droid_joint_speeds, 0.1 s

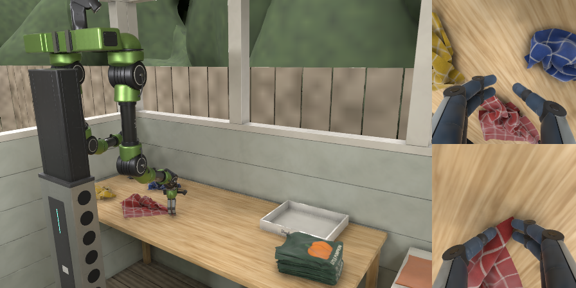R joints -15 -9 78 23 -32 144, 410 -106 817, 1 0 -100, -82 -57 0, 24, tips 0 -21 145, 12 20 146, -12 20 146. L joints 20 4 85 37 -72 112, 514 310 939, 0 0 -100, 74 -67 0, 26, tips 0 23 146, 12 -20 146, -12 -21 146. Torso joints 835. Base. Camera -890 -1408 1659, 77 59 -25, 60 -80 -2

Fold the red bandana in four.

[0.00, 0.00, 0.00, 0.00, 0.00, 0.00, 0.87, 0.000, 0.000, 0.000, 0.000, 0.000, 0.000, 0.000, 0.000, 0.000, 0.00, 0.00, 0.00, 0.00, 0.00, 0.00, 0.79, 0.000, 0.000, 0.000, 0.000, 0.000, 0.000, 0.000, 0.000, 0.000, 0.000, 0.000, 0.000, 0.00]
